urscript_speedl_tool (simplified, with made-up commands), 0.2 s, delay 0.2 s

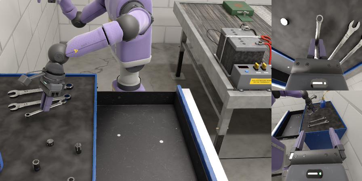R -334 431 1267, 7 15 -99, -100 -1 -7, 68. L -250 607 781, -27 94 -23, -65 0 76, 10. Camera 1631, 3 56 83, 100 -6 0

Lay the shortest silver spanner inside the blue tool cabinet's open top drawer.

right: speedl(in_tool([-0.001, 0.003, 0.000, 0.00, 0.00, 0.00]), a=5)
right: rq_move(0)
left: speedl(in_tool([-0.036, -0.041, -0.028, 0.02, 0.03, -0.13]), a=5)
left: rq_move(255)
